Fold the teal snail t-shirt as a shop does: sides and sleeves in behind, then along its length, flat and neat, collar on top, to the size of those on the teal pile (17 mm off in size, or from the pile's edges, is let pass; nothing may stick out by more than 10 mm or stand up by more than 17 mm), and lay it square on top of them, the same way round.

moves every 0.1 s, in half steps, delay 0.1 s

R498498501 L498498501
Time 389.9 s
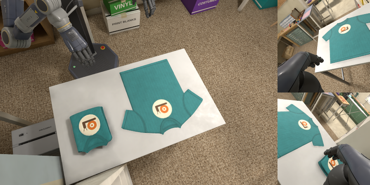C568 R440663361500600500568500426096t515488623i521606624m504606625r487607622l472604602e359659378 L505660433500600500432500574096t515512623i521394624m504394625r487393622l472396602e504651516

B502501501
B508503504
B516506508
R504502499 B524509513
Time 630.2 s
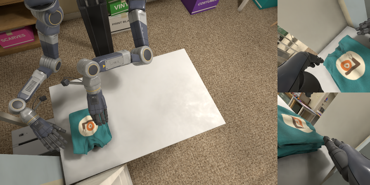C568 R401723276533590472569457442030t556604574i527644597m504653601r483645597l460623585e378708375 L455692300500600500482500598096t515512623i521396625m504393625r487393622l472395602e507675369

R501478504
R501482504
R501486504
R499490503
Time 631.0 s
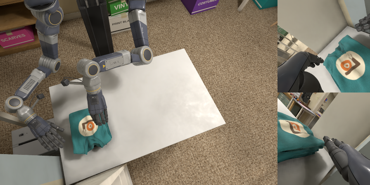C568 R401719276534590472569456442030t556604574i527644597m504653601r483645597l460623585e377708375 L455692300500600500482500598096t515512623i521396625m504393625r487393622l472395602e507675369

R506498501500502500500
R510498501500506500500
R513498498500510500500
R515498497502512499500
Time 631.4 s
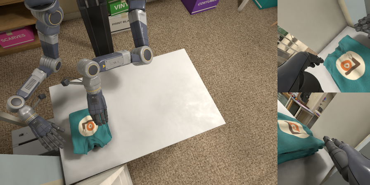C568 R402719276533590471567456440030t556604574i527644597m504653601r483645597l460623585e378708375 L455692300500600500482500598096t515512623i521396625m504393625r487393622l472395602e507675369

R517498496502512499500
R517498496502514499500
R518500495502516499500
R521500496502516499500
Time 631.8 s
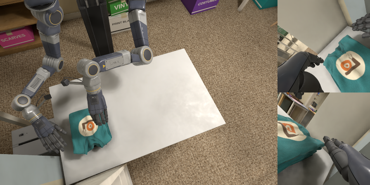C568 R405719274531590469560456432030t556604574i527644597m504653601r483645597l460623585e380709377 L455692300500600500482500598096t515512623i521396625m504393625r487393622l472395602e507675369

R523498495502516499500
R522498493501516497500
R519500492501518497500
R520500494500518500500
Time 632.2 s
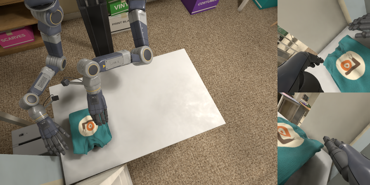C568 R410719272528590467550457425030t556604574i527644597m504653601r483645597l460623585e384711379 L455692300500600500482500598096t515512623i521396625m504393625r487393622l472395602e507675369

R520500494500518500500
R517498493501516497500
R516500495501516497500
R516502495501516497500
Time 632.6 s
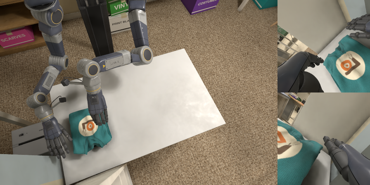C568 R413720270525590464538457418030t556604574i527644597m504653601r483645597l460623585e387712381 L455692300500600500482500598096t515512623i521396625m504393625r487393622l472395602e507675369

R514500493499516498500
R512500492499516498500
R512502492502514499500
R510502493502512499500
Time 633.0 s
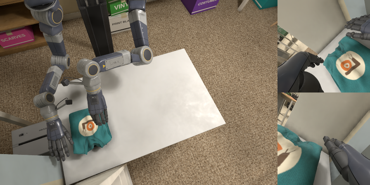C568 R416720268522590461527456414030t556604574i527644597m504653601r483645597l460623585e389713382 L455692300500600500482500598096t515512623i521396625m504393625r487393622l472395602e507675369

R508504494499512498500
R507506496499510498500
R507510496499510498500
R505512497499508498500
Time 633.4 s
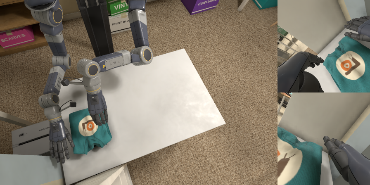C568 R418722266520589460519456412030t556604574i527644597m504653601r483645597l460623585e390713382 L455692300500600500482500598096t515512623i521396625m504393625r487393622l472395602e507675369

R504514499499506498500
R503514498500506500500
R503512498500506500500
R503508501
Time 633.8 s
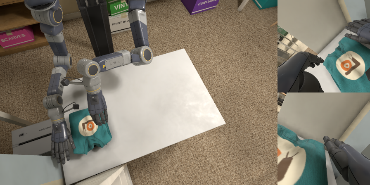C568 R419725265518589459514456411030t556604574i527644597m504653601r483645597l460623585e392713383 L455692300500600500482500598096t515512623i521396625m504393625r487393622l472395602e507675369

R501504502500502500500
R501502502
R502504503
R502506503
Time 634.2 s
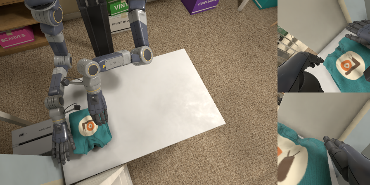C568 R419727265518589459513456411030t556604574i527644597m504653601r483645597l460623585e392713383 L455692300500600500482500598096t515512623i521396625m504393625r487393622l472395602e507675369

R504508502
R504508502
R502510503
R503510505
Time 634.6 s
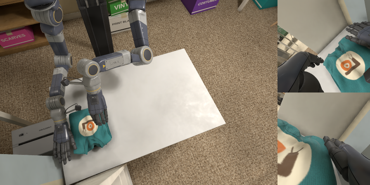C568 R419729265518589459513456411030t556604574i527644597m504653601r483645597l460623585e392713384 L455692300500600500482500598096t515512623i521396625m504393625r487393622l472395602e507675369

R505512504
R504512502
R504510502
R502510503
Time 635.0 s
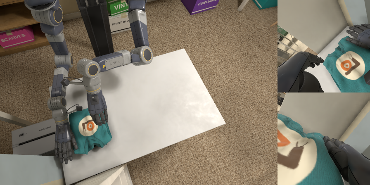C568 R420732265518589459513456411030t556604574i527644597m504653601r483645597l460623585e393714385 L455692300500600500482500598096t515512623i521396625m504393625r487393622l472395602e507675369

R502510503
R502508503
R504506502t499500500
hold
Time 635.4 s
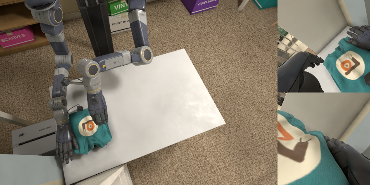C568 R420734265518589458513456411030t556604574i527644597m504653601r483645597l460623585e393714385 L455692300500600500482500598096t515512623i521396625m504393625r487393622l472395602e507675369

R502502503498500501500
hold
Rt501500501
hold
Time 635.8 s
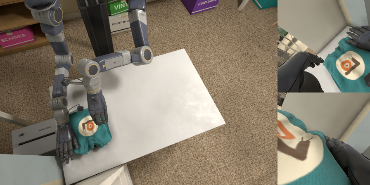C568 R420734266518589458513455411029t554604574i527644597m504653601r483645597l460623585e393714386 L455692300500600500482500598096t515512623i521396625m504393625r487393622l472395602e507675369

R501502502t501499501
hold
R501504502
R501506502t501499501
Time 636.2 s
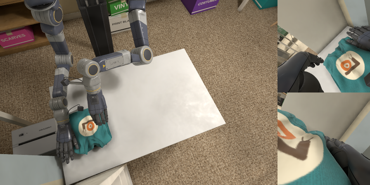C568 R420734266518589458513455411029t555604574i527644597m504653601r483645597l460623585e393714386 L455692300500600500482500598096t515512623i521396625m504393625r487393622l472395602e507675369

R501506502
R501506502
Rt501499501
R501508502
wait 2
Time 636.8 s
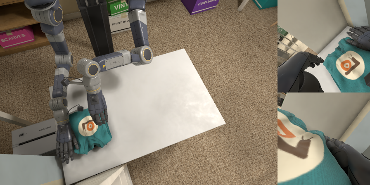C568 R420734265519589458512455412030t555604574i527644597m504653601r483645597l460623585e393714385 L455692300500600500482500598096t515512623i521396625m504393625r487393622l472395602e507675369

Rt500499501
Rt499499501
Rt499500501
R502508503t498500502
Rt497501502
hold
Rt497500501
hold
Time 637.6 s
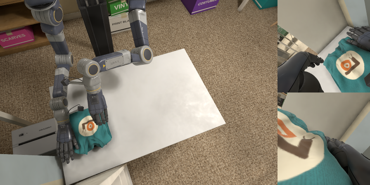C568 R421734266518589457513455412029t553605575i527644597m504653601r483645597l460623585e393714386 L455691300500600500482500598096t515512623i521396625m504393625r487393622l472395602e507675369

R498508501
Rt500499501
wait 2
Rt499500501
hold
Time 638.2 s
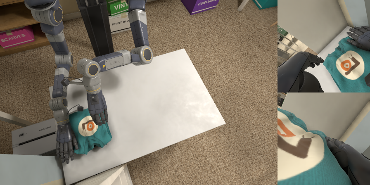C568 R420735265518589458513455412029t553605574i527644597m504653601r483645597l460623585e393714386 L455692300500600500482500598096t515512623i521396625m504393625r487393622l472395602e507675369

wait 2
Rt498499502
hold
R499506503
R499498503
R501490502
R501482502t498500501
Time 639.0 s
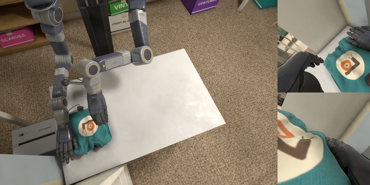C568 R420734266518589458513456411029t552604575i527644597m504653601r483645597l460623585e393714385 L455692300500600500482500598096t515512623i521396625m504393625r487393622l472395602e507675369

R499474503
R501468504t499501499
R501466504t502501499
R499468506t504500499
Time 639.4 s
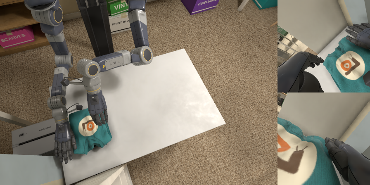C568 R420729266518589458513456411029t550605575i527644597m504653601r483645597l460623585e393714385 L455692300500600500482500598096t515512623i521396625m504393625r487393622l472395602e507675369

R498470508t505499499
R494470513501496502500
R491472518502492503500
R489474524502490503500
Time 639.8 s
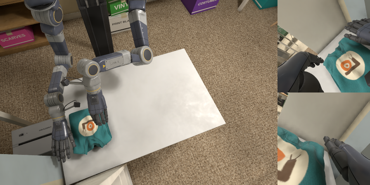C568 R419722268518589459515456411029t555604574i527644597m504653601r483645597l460623585e393714384 L455692300500600500482500598096t515512623i521396625m504393625r487393622l472395602e507675369

R487474530504488502500
R484476534505486504500
R483478533503486505500
R481480529503486505500
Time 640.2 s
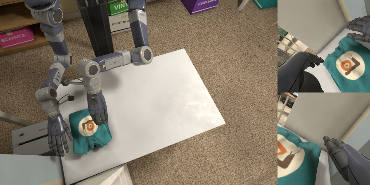C568 R416717274519591463525459412030t556604574i527644597m504653601r483645597l460623585e392714385 L455692300500600500482500598096t515512623i521396625m504393625r487393622l472395602e507675369

R482482527502486503500
R480482525502488503500
R479482526502488503500
R478484524502486503500
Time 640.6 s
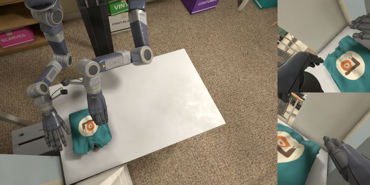C568 R411713280520592466535461415030t556604574i527644597m504653601r483645597l460623585e390714386 L455692300500600500482500598096t515512623i521396625m504393625r487393622l472395602e507675369

R478486522502486503500
R477486520501488504500
R474486519501488504500
R476488518502488503500
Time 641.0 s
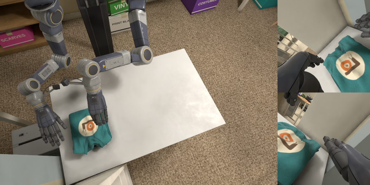C568 R406710284520593469544463418030t556604574i527644597m504653601r483645597l460623585e389713385 L455692300500600500482500598096t515512623i521396625m504393625r487393622l472395602e507675369

R478492517502488503500
R478492517501490504500
R479492516499490503500
R482494512501490502500
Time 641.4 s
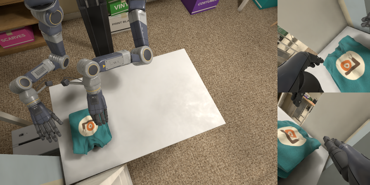C568 R400709288520594471552465422030t556604574i527644597m504653601r483645597l460623585e386713384 L455692300500600500482500598096t515512623i521396625m504393625r487393622l472395602e507675369

R483496511502492503500
R487496509501494502500
R491498508500496500500
R496498505
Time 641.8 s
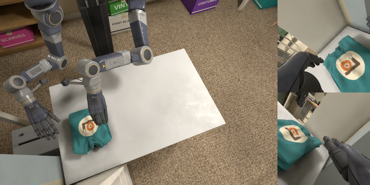C568 R397708290521594473557466425030t556604574i527644597m504653601r483645597l460623585e384712382 L455692300500600500482500598096t515512623i521396625m504393625r487393622l472395602e507675369

hold
hold
R502500499500498500500
R504502495
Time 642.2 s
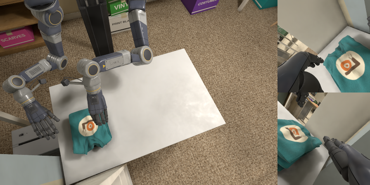C568 R396708290521594473558466426030t556604574i527644597m504653601r483645597l460623585e384712382 L455692300500600500482500598096t515512623i521396625m504393625r487393622l472395602e507675369

R504502492497498499500
R506504491496496498500
R507506488496496498500
R506506487496496498500
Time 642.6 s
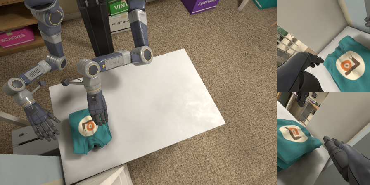C568 R397710287523593473559464428030t556604574i527644597m504653601r483645597l460623585e384712381 L455692300500600500482500598096t515512623i521396625m504393625r487393622l472395602e507675369

R507508488496496498500
R508508487495496496500
R507510486495496496500
R507512486496496498500
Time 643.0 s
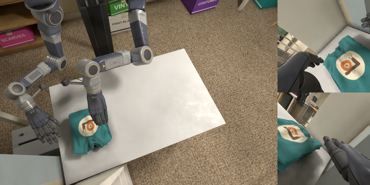C568 R399712284526592471561461431030t556604574i527644597m504653601r483645597l460623585e383711380 L455692300500600500482500598096t515512623i521396625m504393625r487393622l472395602e507675369

R507514486496496498500
R507516486496496498500
R507516486496496498500
R507518486496496498500
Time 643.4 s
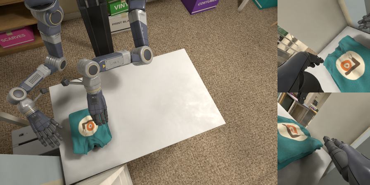C568 R400715280528591469562458434030t556604574i527644597m504653601r483645597l460623585e383711379 L455692300500600500482500598096t515512623i521396625m504393625r487393622l472395602e507675369

R508518487496496498500
R507518488
R507520488499498498500
R508520490
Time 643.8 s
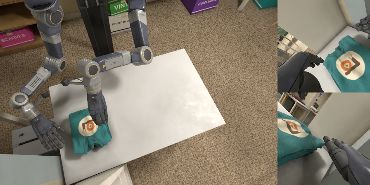C568 R402720276531590468563456436030t556604574i527644597m504653601r483645597l460623585e383710378 L455692300500600500482500598096t515512623i521396625m504393625r487393622l472395602e507675369

R506520494
R506520494
R506520494
R506520494e494498499
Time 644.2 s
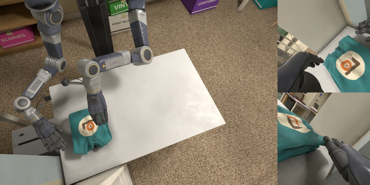C568 R403725274531590468563456436030t556604574i527644597m504653601r483645597l460623585e384710377 L455692300500600500482500598096t515512623i521396625m504393625r487393622l472395602e507675369

R504520495
R502520496
R503520498
R504518499
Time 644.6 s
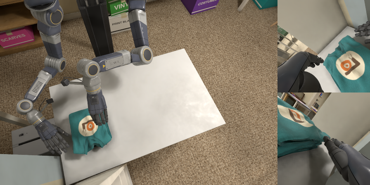C568 R404730273531590468563456437030t556604574i527644597m504653601r483645597l460623585e383710377 L455692300500600500482500598096t515512623i521396625m504393625r487393622l472395602e507675369

R504516499
R503514501
R503512501
R503508501
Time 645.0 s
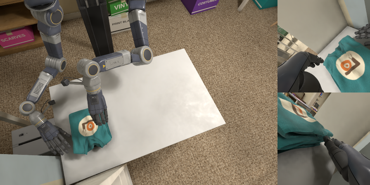C568 R404734272531590468563456436030t556604574i527644597m504653601r483645597l460623585e384710377 L455692300500600500482500598096t515512623i521396625m504393625r487393622l472395602e507675369

R501504502499498498500
R501500502499496498500
R504498499498494501500
R506498498498492501500
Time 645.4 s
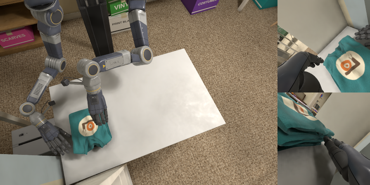C568 R404735272532589468564455438030t556604574i527644597m504653601r483645597l460623585e384710377 L455692300500600500482500598096t515512623i521396625m504393625r487393622l472395602e507675369

R506498498500492500500
R506496498500490500500
R508496497500488500500
R508496497500488500500
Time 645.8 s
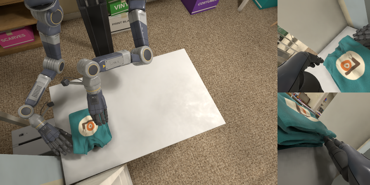C568 R406735271535589471569455443030t556604574i527644597m504653601r483645597l460623585e382709374 L455692300500600500482500598096t515512623i521396625m504393625r487393622l472395602e507675369

R509498496500488500500
R509498496500488500500
R509498496500488500500
R508496497500490500500
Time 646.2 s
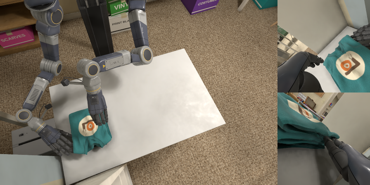C568 R408735270537589474574455450030t556604574i527644597m504653601r483645597l460623585e381706369 L455692300500600500482500598096t515512623i521396625m504393625r487393622l472395602e507675369

R506496498500492500500
R507498500500492500500
R507498500498494501500
R504498499498496501500
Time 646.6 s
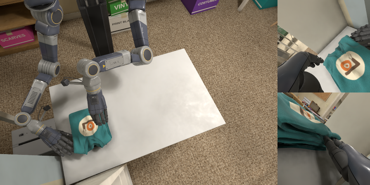C568 R409735269539589477577455455030t556604574i527644597m504653601r483645597l460623585e380704365 L455692300500600500482500598096t515512623i521396625m504393625r487393622l472395602e507675369

hold
hold
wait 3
R501498504500502500500
R497498507500506500500
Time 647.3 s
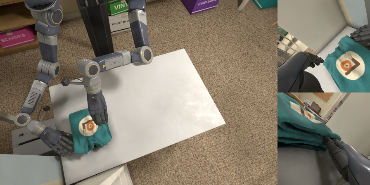C568 R409735269539589477577455456030t556604574i527644597m504653601r483645597l460623585e380704364 L455692300500600500482500598096t515512623i521396625m504393625r487393622l472395602e507675369

R496498508500508500500
R494498509500510500500
R492498510500514500500
R491498511500516500500
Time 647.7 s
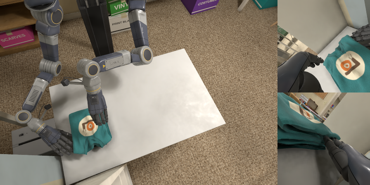C568 R408735270537589475574455450030t556604574i527644597m504653601r483645597l460623585e380706368 L455692300500600500482500598096t515512623i521396625m504393625r487393622l472395602e507675369

R491498511500516500500
R491498511500516500500
R493498512500514500500
R494498509498512501500
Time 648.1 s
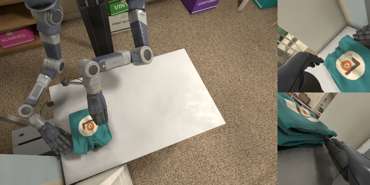C568 R406735272534589470567455441030t556604574i527644597m504653601r483645597l460623585e383709374 L455692300500600500482500598096t515512623i521396625m504393625r487393622l472395602e507675369

R496498508500510500500
R496498505500506500500
R499492506
R501484504
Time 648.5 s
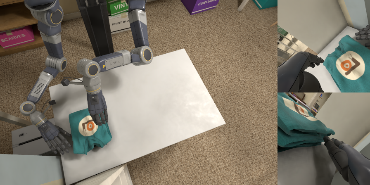C568 R404735273532589468563455437030t556604574i527644597m504653601r483645597l460623585e384711378 L455692300500600500482500598096t515512623i521396625m504393625r487393622l472395602e507675369

R499478506
R497474507
R497470507
R497468509
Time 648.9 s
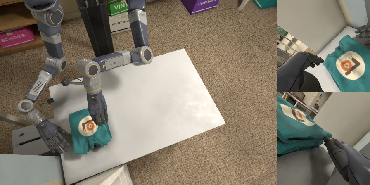C568 R404730274532589468563455437030t556604574i527644597m504653601r483645597l460623585e384711378 L455692300500600500482500598096t515512623i521396625m504393625r487393622l472395602e507675369

R495466511
R496466512
R494466513501502502500
R494468516
